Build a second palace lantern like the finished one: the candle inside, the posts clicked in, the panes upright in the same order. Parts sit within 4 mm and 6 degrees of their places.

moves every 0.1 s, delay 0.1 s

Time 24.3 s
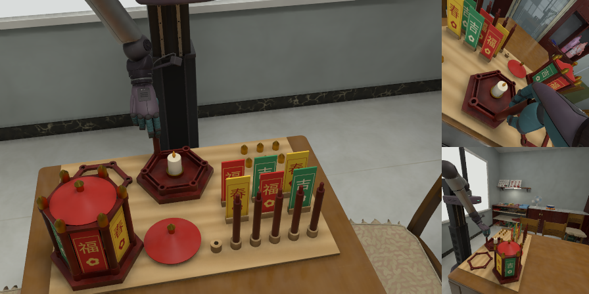C542 R452711505500600499520499402011t515530625i524558625m506553624r490543557l478542552e404582525

R500518503i500499500m500499500r500499502l500499502
R498509503e493512504
R497501503e490504508
R497495503r500500501
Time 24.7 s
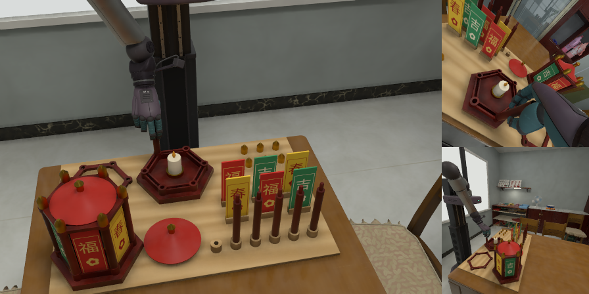C542 R453712505498600500520501402012t514529625i523558625m506555625r490542559l478540554e406582523

R498490503
R499489502t501507499l501500501
hold
Ri499497499
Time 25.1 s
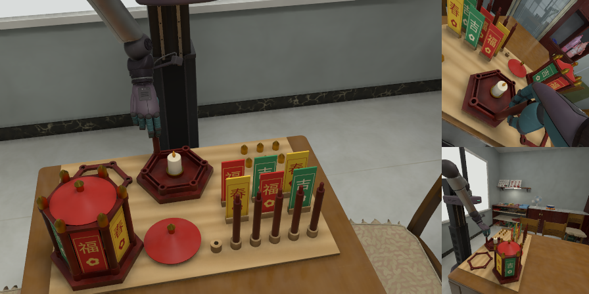C542 R452710505499600500520500402012t515531625i524559626m506555626r490542560l479540554e405580524

hold
hold
hold
R501486501t500503499i500498499m500499499
R501472501t500501500i501500500m500501500
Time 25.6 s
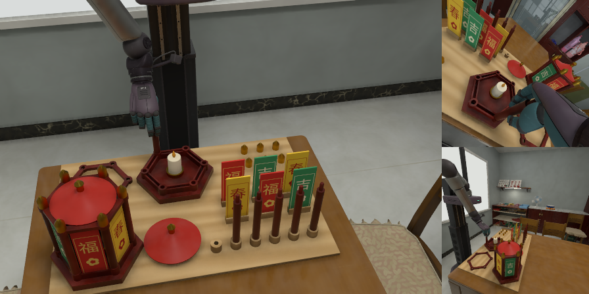C542 R452710505500600500520500402012t515530625i524560626m506555626r490542560l479540555e404580526

R500453501t500498500i500503500m500502500
R500440502t500496500i500505500m500504500e512433523
R500431502t501491499i499510500m500514499r500499501l500500501e517423532
R502429500t501487499i500513500m500518500r500500502l500499502e523421538
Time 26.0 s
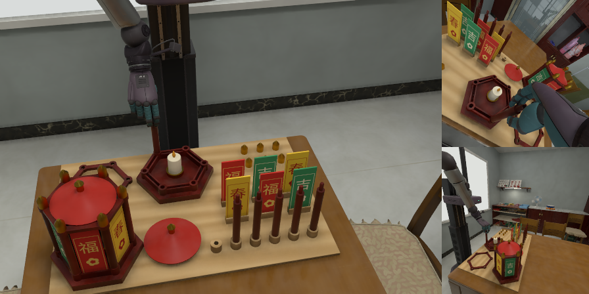C542 R452698505500600499520499402016t514528625i524562626m506557626r490542560l479540555e406567529

R510437489t501492500m500515500r500500503l500499504
R520450476t500497500r500500503l500499503
R531472461
R538491451r500500502l500500502
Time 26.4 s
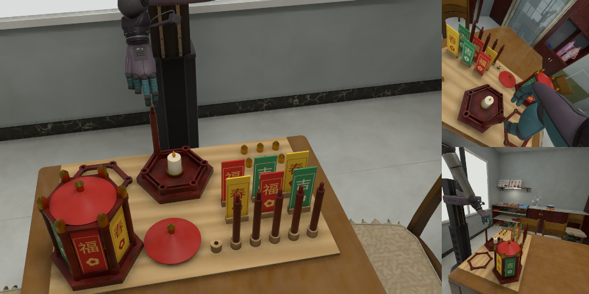C542 R454677502500600499520499402042t515518625i524574626m506574626r490541563l479539558e415544538

R542505444r500500502
R544510442
R544512442r500499501
R545512443
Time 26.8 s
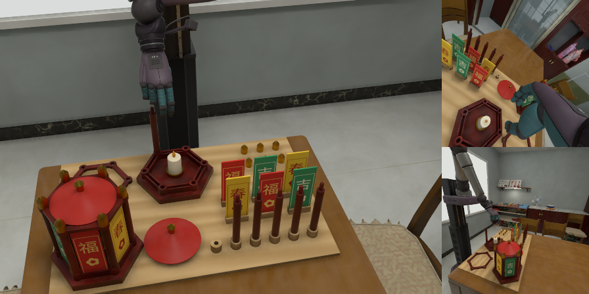C542 R467676486500600500520500402041t515519625i524575626m506575626r490541565l478539560e430543529

R544512443e550519469
R544512443e552520472
R544513443e555522475
R544513443500500500500e559523478
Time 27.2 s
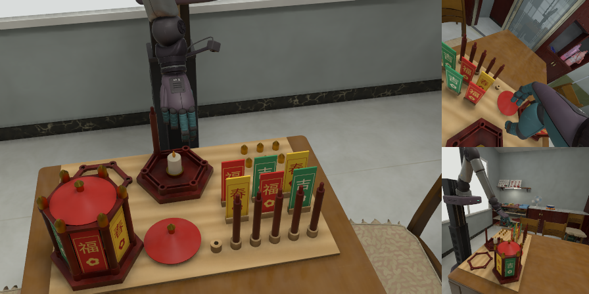C542 R481681467500600500520500402041t515519625i524575626m506575626r490540566l478539560e446548519

R544512442e563525482
R544512442e568528486
R543512443e573532490
R542511445e577536495
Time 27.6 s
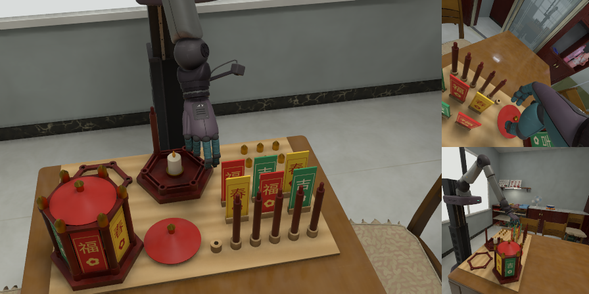C542 R495685449500600501520501402041t515519625i524575626m506575626r490540566l478539560e465556512

R537509452e571536499
R530506462
R519503476
R511501487499500500500
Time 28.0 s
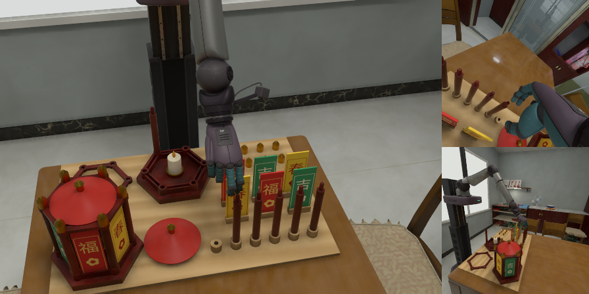C542 R507689433500600501519501402041t515519625i524575626m506575626r490540566l478539560e487566512

R503500496
hold
hold
hold
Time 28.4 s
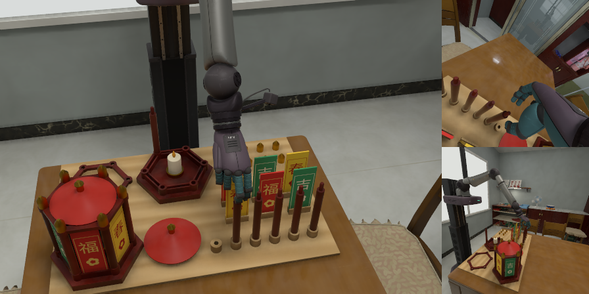C542 R510689429500600500519500402041t515519625i524575626m506575626r490540566l478539560e493570512

hold
hold
R498499501
R497499501
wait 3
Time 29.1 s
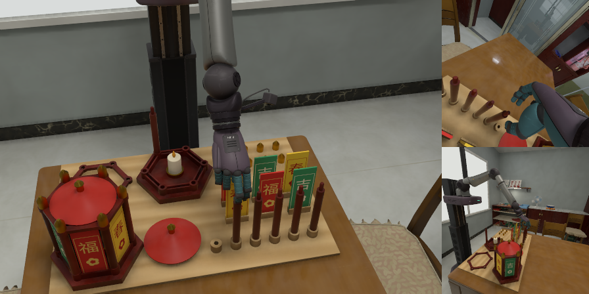C542 R509689429500600500519500402041t515519625i524575626m506575626r490540566l478539560e492570512

hold
R499508501t500505500i500494500m500495500
R499518501
R499532501t500505500i500494500m500494500
R499541501t500505500i500494500m500494500
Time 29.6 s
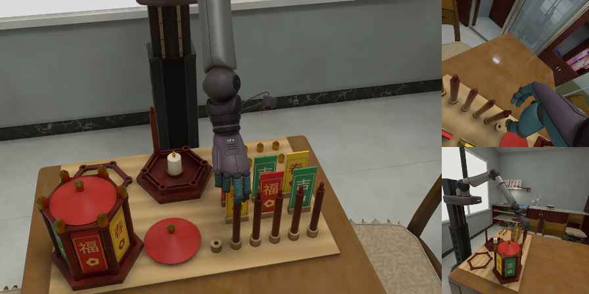C542 R509692429500600500519501402033t515523625i524570626m506571626r490540566l478539560e492571511

R498547501t500504500i500494500m500494500
R498548501t500505500i500494500m500494500
R499543501499500499500t500505500i500494500m500494500
R499534501t500505500i500494500m500494500
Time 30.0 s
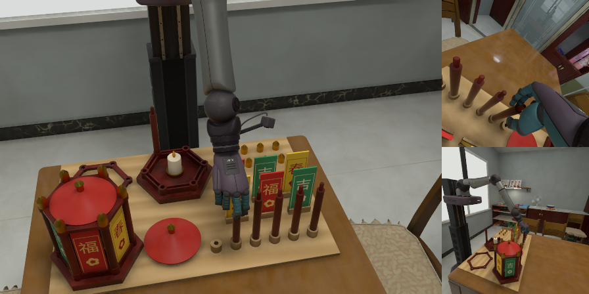C542 R509707429500600501519501402021t515528625i524563626m506564626r490540566l478539560e489582507

R499521501t500505500i500494500m500494500
Rt500505500i500494500m500494500
Rt500503499i499498499m500498499
R499499501t500507498i499497499m500497498r500500499l501500499
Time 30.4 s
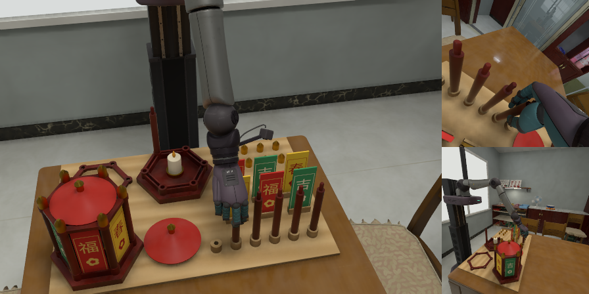C542 R509714429500600500519500402012t515530625i524557626m506559626r490540566l478539560e487590505

R499489501t501512496i499496498m500496497r500500497l501500497
R497476503t501513496i499495498m500495497
R485466512t501513496i499493497m500493497r500500497
R471464524r500500497l501500497
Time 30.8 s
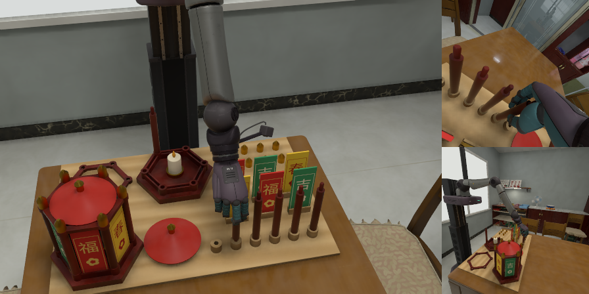C542 R509710430500600500519500402011t516532624i524558626m506559625r490540563l479539557e487588506

R456469535
R449475542i498494498r500500497
R446479547r500500497l500500498
R447481549
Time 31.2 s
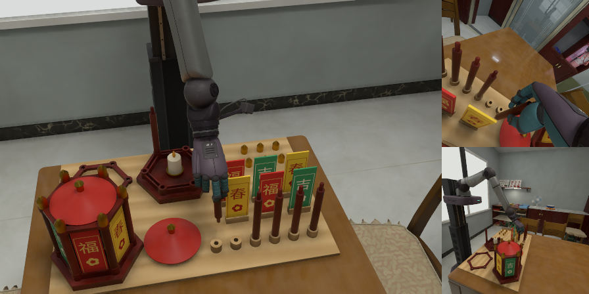C542 R496701440500600500519500402011t516532624i524557625m506559625r491540560l480539555e470574505

R450481553e429475516
R454482557r499501498l500501498e434476520
R461482562e442476523
R468481565e452477524
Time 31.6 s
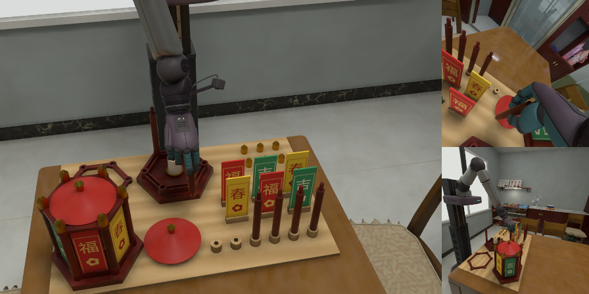C542 R480695456500600499519499402011t516532624i524557625m506559625r490541558l479540552e446565509

R477482569e462478524
R485482571r500502499l500501499e470480523
R493483573e477482520
R499484574e483486516
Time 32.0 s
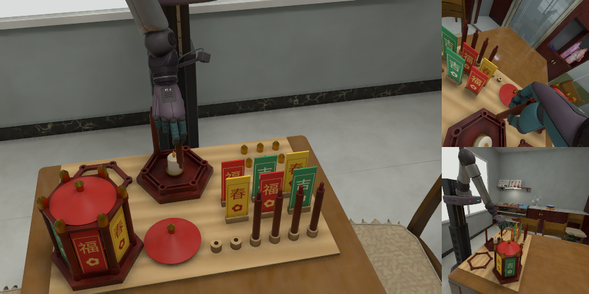C542 R472690478500600499519499402011t516532624i524557625m506559625r490542556l478541551e432558517

R502489574e487494510
R503498571e488508502
R503516561e487531489
R503533548e488551480
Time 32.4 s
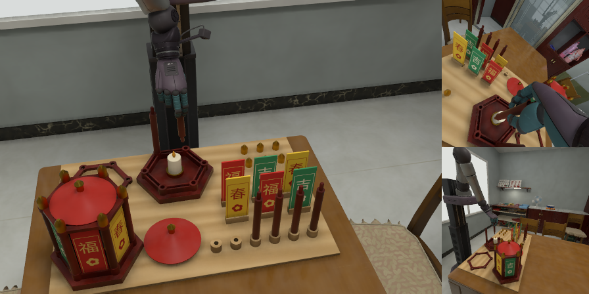C542 R473687500500600499519499402011t516532624i524557625m506559625r490543556l478541551e427556521

R502541530t500509498i499495499m500495498e490558478
R501539517e494553482
R500527508e497535489
R500515504e499518494
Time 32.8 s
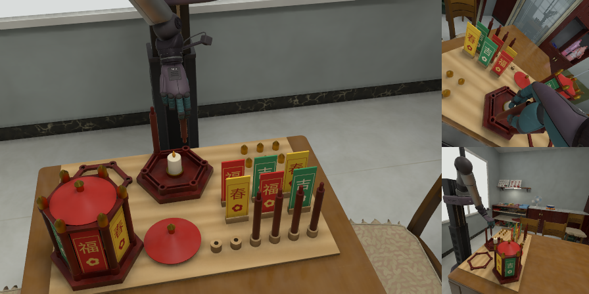C542 R473699510501600500519500402011t515532625i524557626m507559625r490543556l478541551e423572515

Re500507498
hold
hold
hold
hold
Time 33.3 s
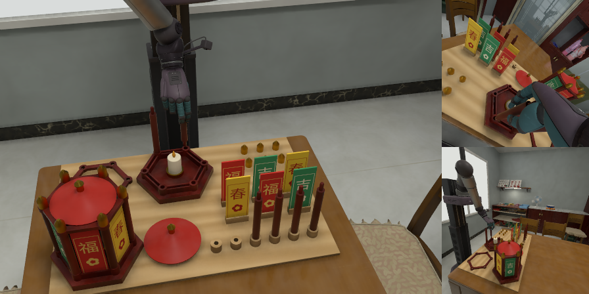C542 R473701510501600500519500402011t515532625i524557626m507559625r490543556l478541551e423576513

hold
hold
R501499500
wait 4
R500501501
R500502501
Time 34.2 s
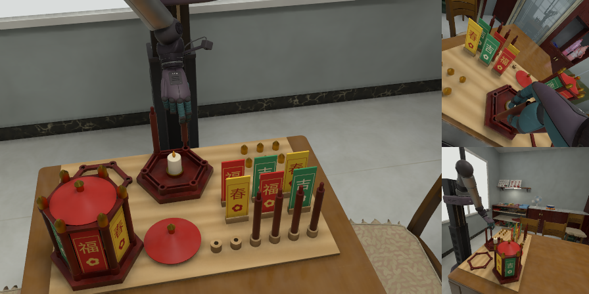C542 R474701510501600500519500402011t515532625i524557626m507559625r490543556l478541551e423576513

R500504501
R500505500
R500508500
R500509501
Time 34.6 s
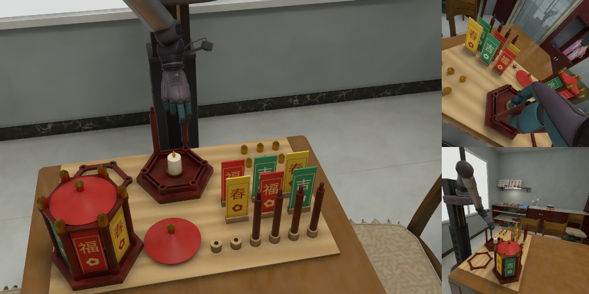C542 R474702510501600500519500402011t515532625i524557626m507559625r490543556l478541551e423577513

R501510501
R502510502
hold
hold
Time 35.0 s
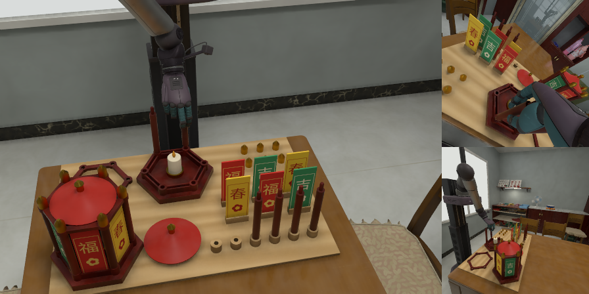C542 R474706510501600500519500402011t515532625i524557626m507559625r490543556l478541551e424581512

hold
hold
R499506501
R500512501t501507498i499497499m499496499r500500501l500500501
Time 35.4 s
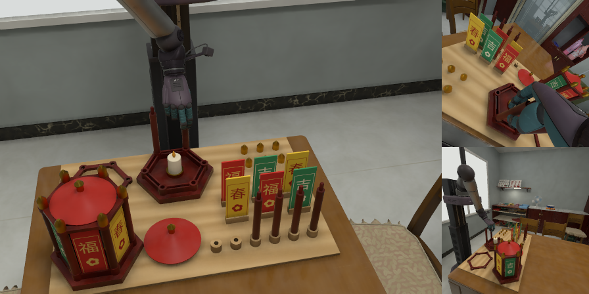C542 R474707510501600500519500402011t515532625i524557626m507559625r490543556l478541551e424582511

R500518501r500500502l500500502
R500520501t501506499m499497499r500499502l501499502
R499521501m500497499r500499502l501499502e499524498
R500520501i500498499r500499502e499522498
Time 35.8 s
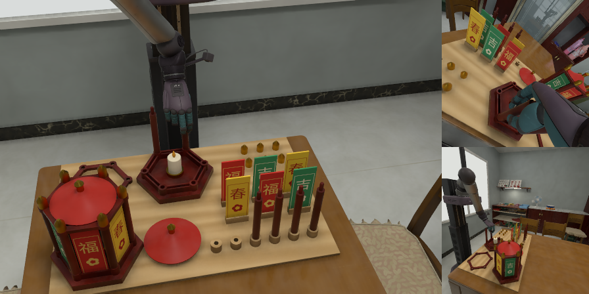C542 R474711510501600500519499402011t516531625i524557626m506559626r490542558l478541553e424586510

R499518502t500507498i500498499l500500501e497519499
R499516502m500497499
R499509503
R499502503
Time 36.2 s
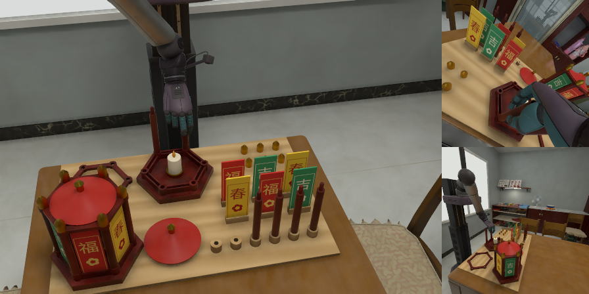C542 R474712510501600500520500402012t516530625i524555625m506558625r490541560l478540554e424588510

R499495503
R499490503
R499490503
R499491502t499506498l501500501
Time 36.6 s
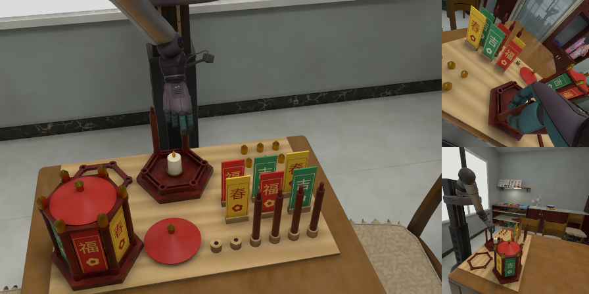C542 R474711510500600501520501402012t516531625i524556625m506559626r490541560l478540554e424587510

Rt499505499r500500501
Ri499497499
hold
hold
R500487501t500504499i500498499m500496498
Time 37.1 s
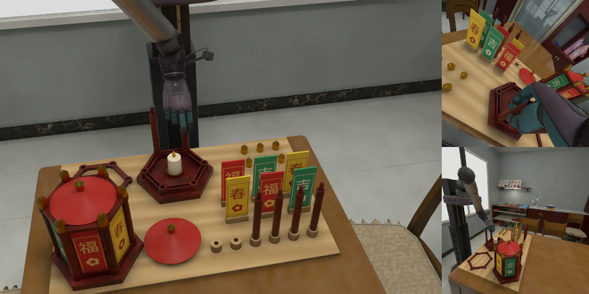C542 R474710510501600500519500402012t516531625i524557625m506560626r490541561l479540555e424585511

R500474501t500501500i500499500m500499500
R500456501t500499500i500501500m500501500e501452512
R500443502t500497500i500504500m500504500e503436520
R500434501t500495500i500505500m500506500e506423529
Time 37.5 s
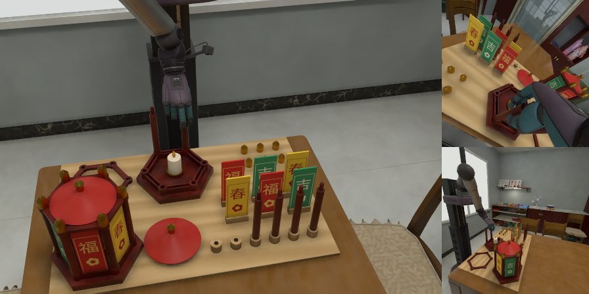C542 R474703510501600500519500402013t516530625i524557626m506560627r490541561l479540555e424578512

R501432499t500485499i500517500m500515499r500500502l500500502e512418536
R509441487t500490499l500499503e522425534
R517455473m500508499l500498503e530441526
R527475458t499500500r500500502l500499503e536466509
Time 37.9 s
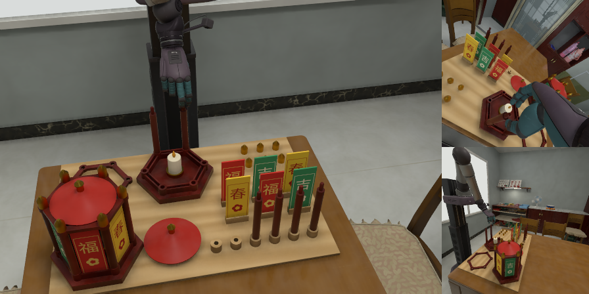C542 R475683509500600500519500402038t516519624i524571626m506573626r490541562l479540556e427554522

R533492448e537487494
R536503443500500500500r500500502e537502484
R536508441e537510480
R536510441r500499501e538513480
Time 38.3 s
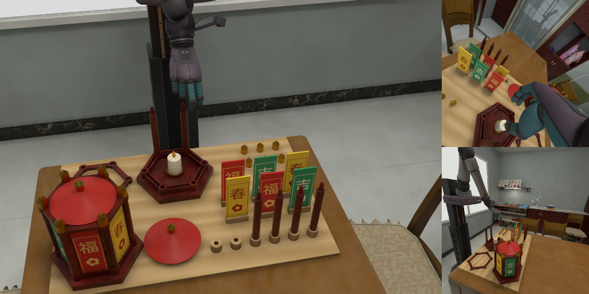C542 R484678494500600500519500402041t515519624i524575625m506575625r490541564l479539559e438546523

R536510441r500499501e539515481
R536510441e541517482
R536510441e543518483
R536510441e546519485
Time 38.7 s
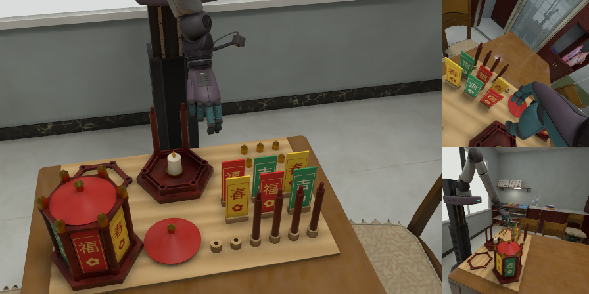C542 R495681475500600500519500402041t515519624i524575625m506575625r490540565l479539559e451550517

R536511441e550521487
R536511441e555523489
R535510442e559524493
R530508451e556522497
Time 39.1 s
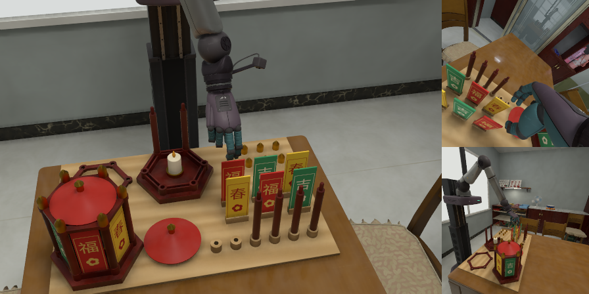C542 R507685456500600501519501402041t515519624i524575625m506575625r490540566l479539559e466557512

R524505461499500500500e551519501
R519503470e548517504
R516503473e540518504
R517503473e521521497
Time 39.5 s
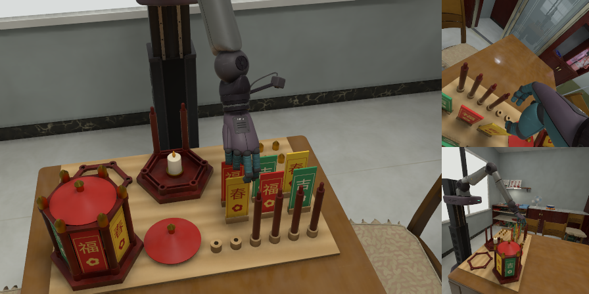C542 R516688442500600501519501402041t515519624i524575625m506575625r490540566l479539559e483563512

R517504472499500500500e497525489
R513503477e485523486
R506502486e487516490
Re494508495
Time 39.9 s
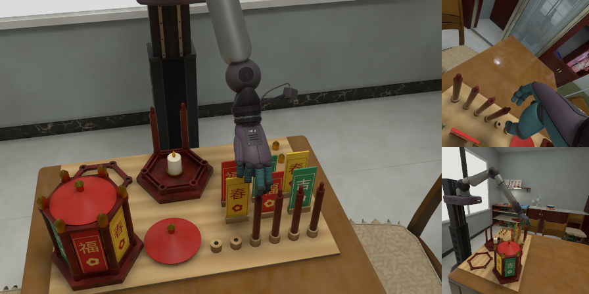C542 R521689433500600500519500402041t515519624i524575625m506575625r490540566l479539559e486569510

hold
hold
R499499501
hold
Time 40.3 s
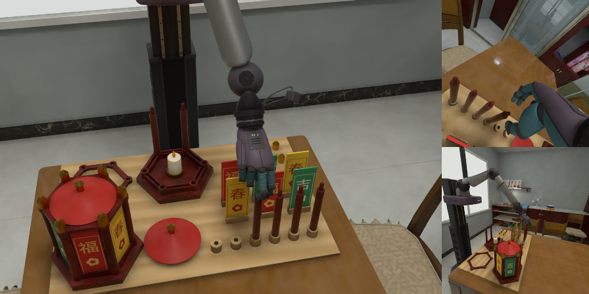C542 R522689431500600500519500402041t515519624i524575625m506575625r490540566l479539559e485571509

Rt500501500i500499500m500499500
R499505501t500505500i500495500m500495500
R499513501
R499526502t500505500i500495500m500495500
R498537501t500504500i500495500m500495500e519530498
R498545502t500504500i500495500m500495500e525538499
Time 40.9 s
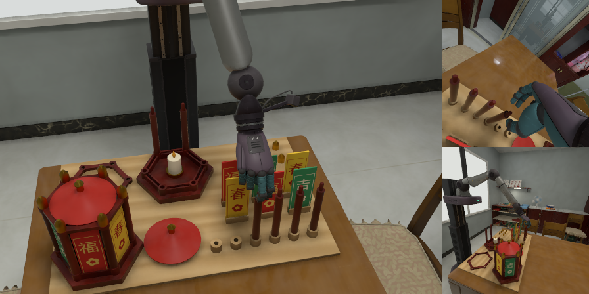C542 R522693431500600500519500402031t515524624i524570625m506570625r490540566l479539559e486574509

R498548501t500504500i500495500m500495500e526543500
R499544501t500505500i500495500m500495500e524541502
R499537501t500505500i500495500m500495500e520536503
R498526501t500505500i500495500m500495500
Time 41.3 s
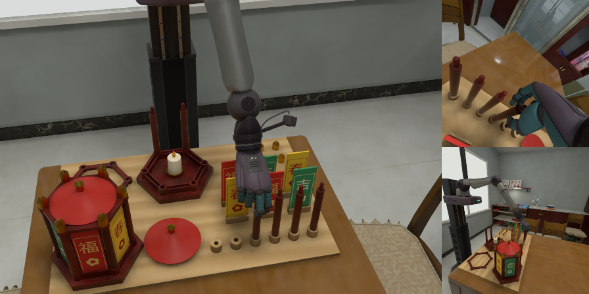C542 R522707431500600500519500402021t515528625i524564625m506564625r490540566l479539559e494586509

R498514501t500505500i500495500m500495500
Rt500500499i500494500m500495500
Rt500503499i499498499m500499499
R498494502t501508497i499498498m500498498r500500499l500500499
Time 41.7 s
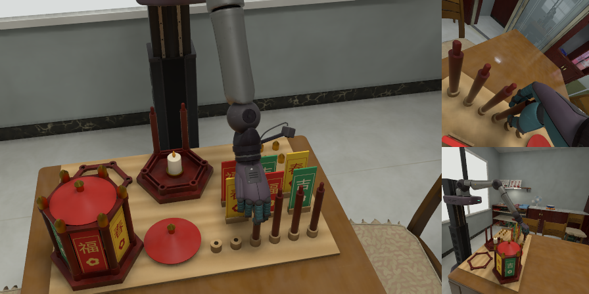C542 R522714431500600500519500402013t515531625i524559626m506559626r490540566l479539559e498592509

R498483502t501514496i499497498m500498498r500500497l501500497
R496475502i499495498m500496498
R491474503t501511497r500500497e501476504
R486479506i498493498m500495498r500500497l501500497e506479505
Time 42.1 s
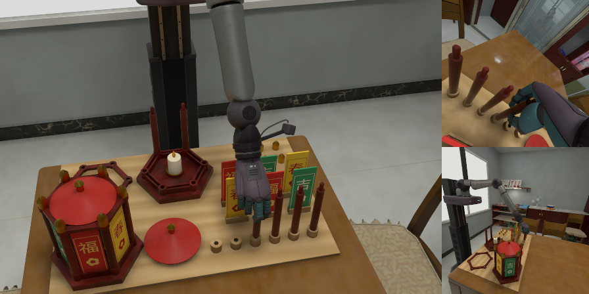C542 R522710431500600500519500402011t515533624i524560625m506559625r490540563l479539557e497588509

R483481506501500500500e486479498
R482481505500500500500r500500497e468478492
R470485507r500500497l500500498
R455489510
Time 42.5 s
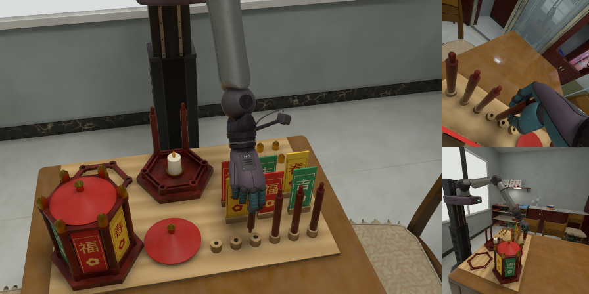C542 R518704432499600500519500402011t515533624i524560625m506559625r491540560l479539554e494581509

R441492512
R434494513i499494498r499501498l500501499
R432494515
R432496518
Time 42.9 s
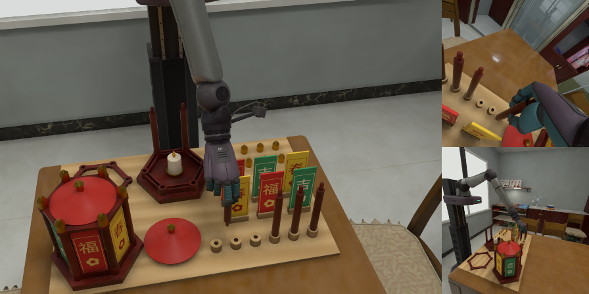C542 R502701435499600500519500402011t515533624i524560625m506559625r491540558l479539553e469576504

R433496524r500502499l500501499e419497510
R435497530
R439496537
R444497543
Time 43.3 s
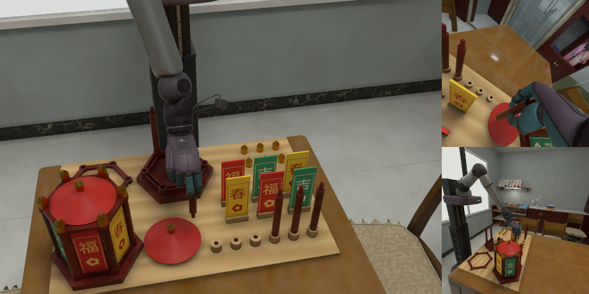C542 R480700441499600500519500402011t515533624i524560625m506559625r490542556l478541551e443575507

R450496549
R455497554
R460497558e439499538
R463497561
